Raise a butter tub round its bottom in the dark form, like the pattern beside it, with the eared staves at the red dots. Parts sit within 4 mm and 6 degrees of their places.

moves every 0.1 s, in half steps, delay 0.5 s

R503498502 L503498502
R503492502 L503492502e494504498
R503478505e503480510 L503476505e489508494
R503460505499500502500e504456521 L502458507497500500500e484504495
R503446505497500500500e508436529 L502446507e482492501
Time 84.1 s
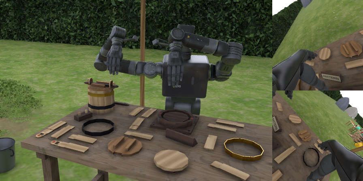C518 R474584603500600500486500401096t515488623i521606624m504606625r487607622l472604602e444587675 L542584550500600500514500599096t515512623i521394624m504394625r487393622l472396602e623556578

R503440505e510426533 L503442505e481486505
R503450502e507436526 L503452502e483484505
R501452498e507434523 L501454498e484480508
R502456497e505438519 L502456497e487478507
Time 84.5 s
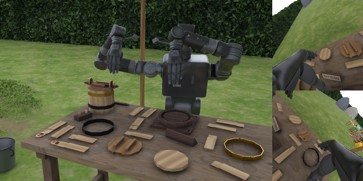C518 R474580603500600500486500401096t515488623i521606624m504606625r487607622l472604602e444582677 L542579550500600499514501599096t515512623i521394624m504394625r487393622l472396602e622557577

R502454497e508436519 L502456497e487478507
R503458500e506442515 L503460500e485484506
R501462498500500500500e504446514 L501466498502500501500e483488505
R502470497e501456511 L501474498e483496502
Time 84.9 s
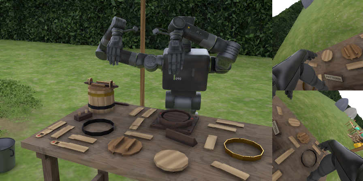C518 R475570604500600499486499401096t515488623i521606624m504606625r487607622l472604602e446570682 L543569551500600499514501599096t515512623i521394624m504394625r487393622l472396602e619554578

R502486497502500501500 L502490497e480512500
hold
R501500498500500500500
L503496500500500500500
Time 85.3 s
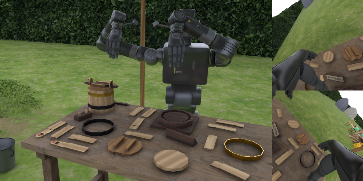C518 R475561604500600499486499401096t515488623i521606624m504606625r487607622l472604602e448556687 L543561551500600499514501599096t515512623i521394624m504394625r487393622l472396602e617550579

hold
L503496502
hold
Li498500500m500512501r500507501l500501501
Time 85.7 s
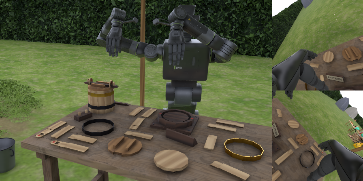C518 R474559603500600500486500401096t515488623i521606624m504606625r487607622l472604602e448549688 L542559550500600500514500599096t515512623i521394624m504394625r487393622l472396602e614551579

R503496500 Li496500500m500543488r500533498l502518507
Li495500500m501558464r502561474l505549500
Lm502543455r502554453l507562474
Li498500500m502519466r504529453l505542454
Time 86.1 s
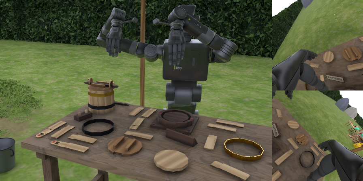C518 R474559603500600500486500401096t515488623i521606624m504606625r487607622l472604602e448550688 L543559550500600500514500599096t515512623i521394624m504394625r487393622l472396602e614551579

Lm501504486l503513461
Lm500502493l501500483
Lm500500495r500500494l501500494
Rm500499500 Ll500500496
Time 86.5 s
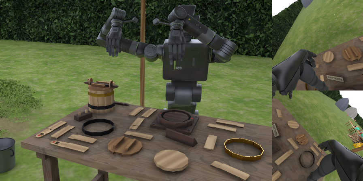C518 R474559603500600500486500401096t515488623i521606624m504606625r487607622l472604602e448549688 L542559550500600500514500599076t515512623i517395624m505447601r487445608l474433608e614551579

Ri498500500m500488501r500494501l500499500 Lm500500499r500500498l500500498
Ri496500500m500457488r500467498l502482507 Lr500500499l500500499
Ri495500500m502442464r502439474l505451500
Rm502457455r502446453l507438474
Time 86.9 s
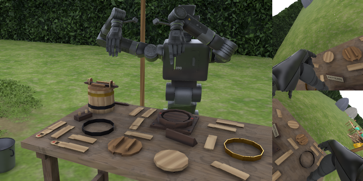C518 R474559603500600500486500401096t515488623i521606624m504606625r487607622l472604602e448549688 L542559550500600500514500599072t515512623i515395624m506457576r490460570l479461563e614551579

Ri498500500m502481466r504471452l505458454
Rr502493474
Rm500498493r500499492l501500481
Rm500500496r500500495l501501493
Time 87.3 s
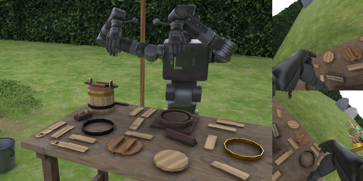C518 R474559603500600500486500401081t515488623i517606624m504562612r486569617l473581609e448549688 L542559550500600500514500599072t515512623i515394624m506456574r490460566l479461560e614551579

R504500495495498496500 L503506492502498501500
R507504485484496488500r500501497 L504522475507496508500e517500495
R509510472476494481500t500505501i500496501 L505538458509494512500t500495501i500504501e532498492
R515516456473492479500t500510502i500490502r500500499l500499500 L508544451506494512500t500490502i500510502e536498490
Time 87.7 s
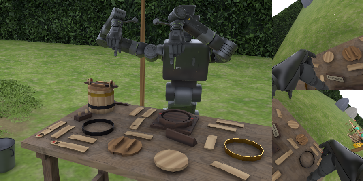C518 R474559603500600500486500401071t515488623i515605624m506543578r490540571l478539565e448549688 L542559550500600500514500599072t515512623i515394624m506456574r490460566l479461560e614551579

R520520439474494477500t500511501i500489501e489622410 L510546452504494511500t500489501i500511501e535500494
R528526423479494478500t500513500i500487500e498582435 L516546454503496510500t500487500i500513500e534508489
R534526418485496483500t500510500i500489500e502544448 L521544460503498510500t500490500i500511500
R540524420491496488500t500511500i500490500e506534434 L528542468501498508500t500489500i500510500
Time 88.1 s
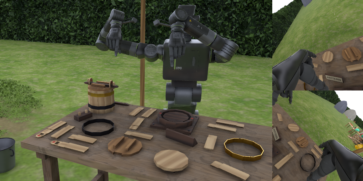C518 R475560600508599491488492401070t515489623i515604624m506543575r490540567l479540560e445561683 L543563546496600503511497599070t515511623i515396624m506456574r490460566l479461560e617551578

R545522421498498493500t500506500m500500499e512536410 L531542471499498507500t500495500i500505500
R551524418504498495500t500501500i500498500e521534392 L535544469499498507500t500496500i500503500
R557524418510498497500t500501500i500498500 L539544470498498509500i500503500
R560522417514498501500t500509499i500489499m500500498r500500498l500501499 L542542472497498508500t500501500i500501500
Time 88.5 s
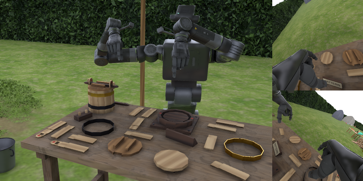C518 R480565587522595478490479403049t515503625i515590625m506543575r490540566l479539560e443577671 L544572537490599505509495600049t515497625i515410625m506456574r490460566l479461560e623552577

R558520423521498506500t500502500i499500500m500500501r500501500l500501500 L543540478495498509500t500499500i500502500e542546495
R552518434525498510500m500500501r500500501 L540538481494498508500t500491499i500509499m500500498r500499498l500500498
R541512448527498511500r500500501l500500501 L534530486494498508500t500498500i500499500m501500500r500499500l501500500
R524504473517500508500 L521516493m500500501
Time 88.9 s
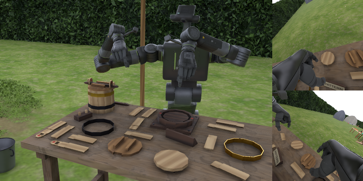C518 R490570570528594479491480402039t515509625i516583625m506544574r490540566l479539560e446584653 L550582530484599505508496600038t515490625i516417625m506456574r490460566l479461560e631559575

Lm500500501r500500501l500500501
L499496504
hold
hold
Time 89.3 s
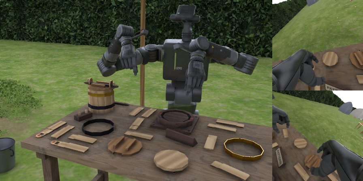C518 R501575554523597497494498400036t515512625i515582625m506544574r490540566l479540560e458583625 L559591525478597501506500600030t515485624i515424625m506456573r490460565l479461559e643570574

hold
R504498501
R506496502 L507496501
hold
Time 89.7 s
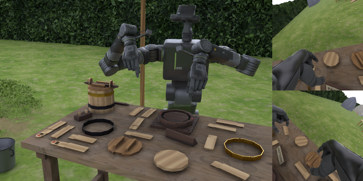C518 R502575553521598499493501400036t515511625i515582625m506544574r490540566l478540560e460582623 L560591525477597501506501600036t515488625i515418625m506456574r490460566l479461560e643571574

R505496504
hold
hold
hold
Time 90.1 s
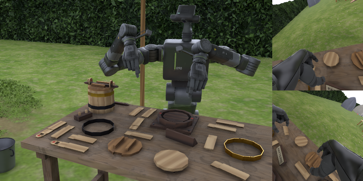C518 R502576553521598499493501400036t515511625i515582625m506544574r490540566l478540560e460582623 L560591524477597501506500600036t515488625i515418625m506456574r490460566l478461560e644570574

B502503496
B507513485
B513527471
B520539457
B525547449
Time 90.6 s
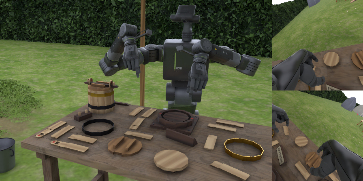C518 R503575553521598499493501400036t515511625i515582625m506544574r490540566l478540560e460582623 L560591524477597501506501600036t515488625i515418625m506456574r490460566l478461560e644570574

B527550445
B526548446
B523541454
B518532464
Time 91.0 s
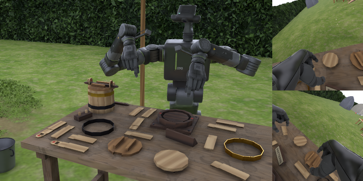C518 R501576554522598498489500401036t515511625i515582625m506544574r490540566l478540560e463582624 L557591523478598501510501599036t515488625i516418625m506456574r490460566l478461560e645571568

B510518479
hold
hold
hold
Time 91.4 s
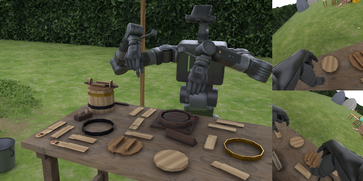C518 R505575552520598495471501404036t515511625i515582625m506544574r490540566l478540560e479582630 L555592511478597506528500596036t515488625i516418625m506456574r490460566l478461560e646570540

hold
hold
hold
hold
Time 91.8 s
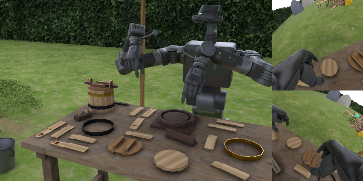C518 R504575551520598494466501406036t515511625i515582625m506544574r490540566l478540560e482582632 L552592508478597507533500594036t515488625i516418625m506456574r490460566l478461560e645570534

hold
hold
hold
R510524465505500504500 L509524489499498504500
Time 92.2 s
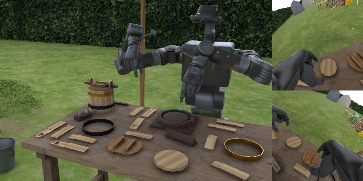C518 R504575552520598493466501406036t515511625i515582625m506544574r490540566l478540560e482582631 L551591509478597507533500594036t515488625i516418625m506456574r490460566l478461560e645570534

R517552430509502505500 L514550476499498507500
R522568410509500505500 L519564466501498508500
R522566410506500502500 L518560468501498508500
R518566415 L516558470501498508500
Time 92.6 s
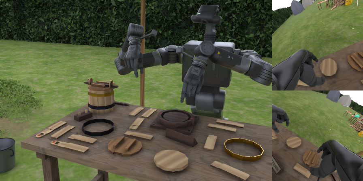C518 R503575552520598493466501406036t515511625i515582625m506544574r490540566l478540560e482582631 L551591509478597507533501594036t515488625i516418625m506456574r490460566l478461560e645570534

R517568420500500497500 L515558471501498508500
R516572421 L515560468501498506500
R518574422498498496500 L514558466501498506500e518528504
R518578425495498493500 L514558463502496507500
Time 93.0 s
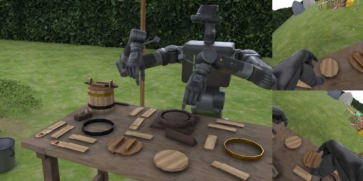C518 R506586538518598499466505406037t515511625i515582625m506544574r490540566l478540560e487585620 L553601504474596507531502595036t515488625i516418625m506456574r490460566l478461560e651579534

R517580430493498492500 L514558463502496507500
R516584434492498491500 L513558464502498507500
R514584437490496490500 L513554464502498507500
R514590440490496487500 L512558466504496508500
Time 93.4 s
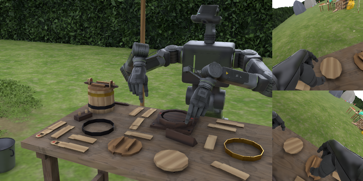C518 R510601521520598500467507406037t515511625i515582625m506544574r490540566l478540560e495590611 L556614497470595507530502595036t515488625i516418625m506456574r490460566l478461560e655586535

R512590446488496483500 L509558469505496507500
R510584455486496482500 L509552476503498505500
R507572465485496483500 L507542485503498505500
R505540481489498489500 L504524495
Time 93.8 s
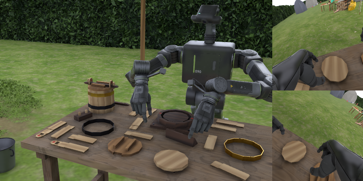C518 R514618506526597497469506405037t515511625i515582625m506544574r490540566l478540560e503597605 L558626489465593508528502596036t515488625i516418625m506456574r490460566l478461560e657593536

hold
R499496502
L500498503
hold
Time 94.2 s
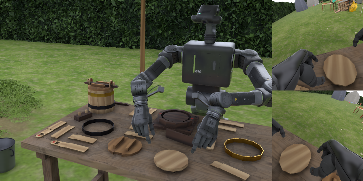C518 R516634496536593493473503404037t515511625i515582625m506544574r490540566l478540560e509602601 L560637483461592510526500596036t515488625i516418625m506456574r490460566l478461560e657597537

hold
hold
R499496504 L499496504e497494498
L498496506e497494498
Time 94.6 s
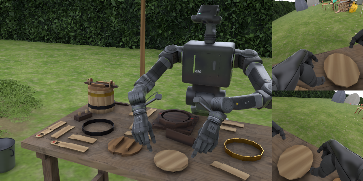C518 R517640494541591489474500403037t515511625i515582625m506544574r490540566l478540560e512604600 L560640483460591511526500597036t515488625i516418625m506456574r490460566l478461560e657599538

hold
hold
hold
R502526504 L498524503499500502500
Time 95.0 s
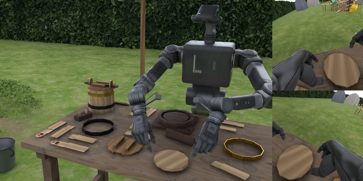C518 R517640494540591489474500403037t515511625i515582625m506544574r490540566l478540560e512604600 L560640483460591511526500597036t515488625i516418625m506456574r490460566l478461560e657598538

R502554507 L495550503
R505564507 L493562505
R507548501 L493548502
R510536500 L492536504
R512526501 L492524504
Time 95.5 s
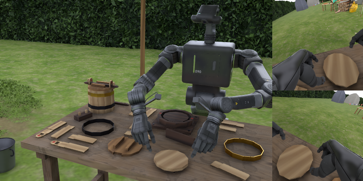C518 R517640494540591489474500403037t515511625i515582625m506544574r490540566l478540560e512604601 L560640483460591511526500597036t515488625i516418625m506456574r490460566l478461560e657598538

R511512499500500500500 L491512505
R514502498 L489502507
R517496498 L485496506
R517496498e501494496 L486496504
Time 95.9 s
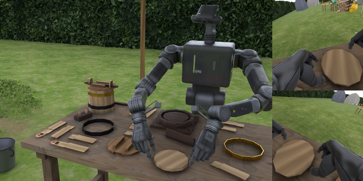C518 R518652494541591489474500403037t515511625i515582625m506544574r490540566l478540560e515609601 L558652483459591511526500597036t515488625i516418625m506456574r490460566l478461560e654604540

L491496505
Rt502501500i501499500 L493496505
R507490501t503501500 L493490505i500501500
R507478501t504501500i502499500 L496478505t504499500
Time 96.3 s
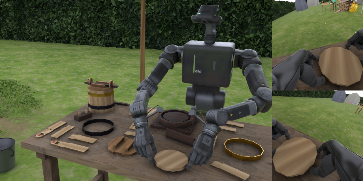C518 R520655494541591489474500403037t515511625i515582625m506544574r490540566l478540560e516610600 L556655484459591511526500597036t515488625i516418625m506456574r490460566l478461560e652605541

R507456501i502498500 L496458505e502478491
R507442501t505501500 L496444505t505499500
R507456501 L495454506t506499500
R507480501 Lt506498500
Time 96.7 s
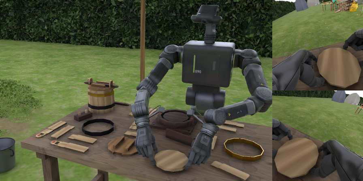C518 R521655493540591489474500403037t512511624i514583625m506544574r490540566l478540560e516609600 L555655484460591511526500597037t512489624i515417625m506456574r490460566l478461560e650605541

R507494501t505502500 Lt507498500
Ri501497500 Li501502500
Rt506502500 Lt507498500
hold
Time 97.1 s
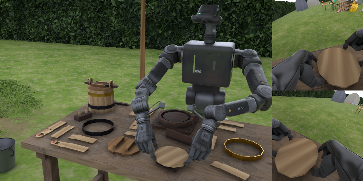C518 R521648493540591489474500404037t513511624i515583625m506544574r490540566l478540560e514607601 L555648484460591510526500597037t512489624i514417625m506456574r490460566l478461560e652601539

Lt507497500
Ri502497500 Lt508497500i501502500 B499500502
Rt506502501 Lt508497501 B497500504
Lt508497501 B495501505
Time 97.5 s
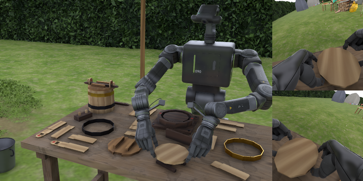C518 R521646493540591489474500403037t514511624i515583625m506544574r490540566l478540560e514607601 L555646484460591511526500597037t513489624i515418625m506456574r490460566l478461560e652601539

Rt506503501i501496501 B493501506
Rt507503500 Lt508496500 B492501508
Rt504501500 B491501510
Rt502506499i500492499m500500499r500500499l500500499 L493494505t509496500 B491501510
Rt502513499i501486498m500500497r500500497l500500497 B490501510
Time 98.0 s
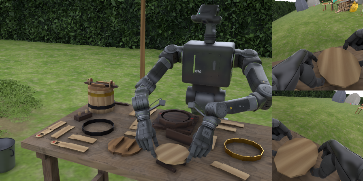C518 R522647493540591489474500403037t514511624i515583625m506544574r490540566l478540560e514607601 L556646484460591510525500597037t514489624i515418625m506456574r490460566l478461560e653601540

Rt503521497i502479496l501500497 B490501511
Rt503515498i502485498m500500497r500500497 Li501502501 B490501511
Rt504506500i502492500m500500497r500500497l501501498 Lt508495500 B491501510
Rt503500500i501497500m500500497r500500497l501500498 B491501509
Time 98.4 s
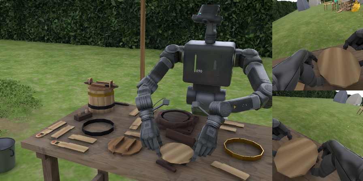C518 R527646494540591490477500403037t514511625i515583626m506544574r490540566l478540560e517607601 L561646486460591509523500597037t514489624i515418625m506456574r490460566l478461560e657601543

Rt503497500i501499500m500500497r500500497l500500498 Lt505496500 B492501509
Rt503496500i501500500m500500497l500500498 Lt502493500i501506499m500500499r500500499l500500499 B493500508
Rt504496501i502501500r500501499 Lt501487499i501512498m500500497r500500497l501500497 B494500506
Rt503497501i501501500m501500500l500501500 Lt502484498i501514498 B496500504
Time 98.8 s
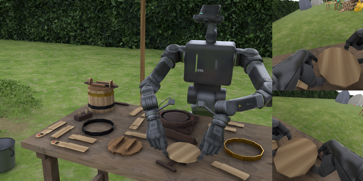C518 R534646495541591491480500402025t512520623i514576625m506544571r490540563l479540557e520607602 L569646488459591508520500598037t515489624i515418625m506456574r490460566l478461560e662601549

Rt503498501m500500502r499501501l500500502 Lt502489499i501509499m500500497r500500497l501499497 B498501502
Rt503498500i501501500m500500503r499500502 Lt503496500i501503500m500500497r500500497l501500498 B497501503
Rm500500503r500500503l500499502 Lt504499500i501500500m500500497l500500498 B487501513
Rm500500503l501499502 Lt504500500i501499500m500500497r500500497l500500498 B472502530
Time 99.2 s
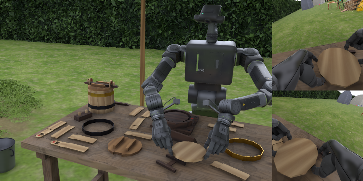C518 R540646497541591493482500402030t512516623i514578625m506544567r490540560l479540554e523607603 L575646490459591507517500599036t514489624i515419626m506456574r490460565l478461559e667601554

Rr500500502 Lt504501500i501499500r500499498l500499499 B459503545
Ri502499501m500500502 Lt504502501r500499500 B454503549
Rr500500501l500500501 Li501499501m500500501r500499502l500500501 B457503544
Lm500500503l500501502 B470502531
